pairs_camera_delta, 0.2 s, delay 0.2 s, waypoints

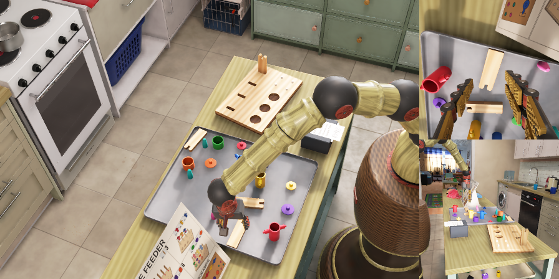R 85 283 1669, 18 48 86, -98 -1 21, 59. Base. Camera 1580, -7 -63 -77

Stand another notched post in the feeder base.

position x=-2 y=+3 z=+0 rotation rx=+6.5 ry=+7.3 rz=+13.8 | base forward=+0 left=+0 turn_left=+0.0
